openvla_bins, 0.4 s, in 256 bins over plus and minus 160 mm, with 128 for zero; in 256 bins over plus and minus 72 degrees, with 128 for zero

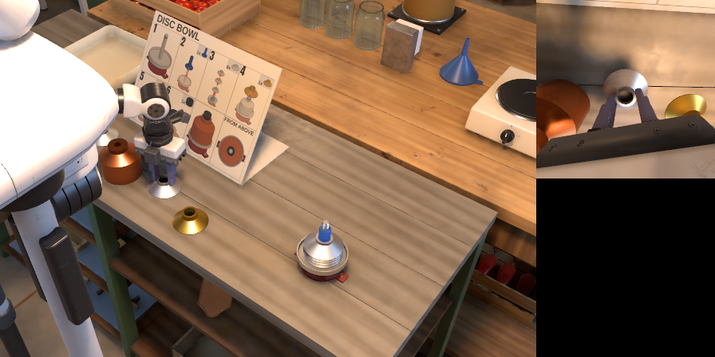R -251 -3 1543, -2 74 67, 92 28 -29, 34. Base. Camera 1087, 1 -73 -68

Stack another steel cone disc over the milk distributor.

154 120 98 128 128 128 51 128 128 128
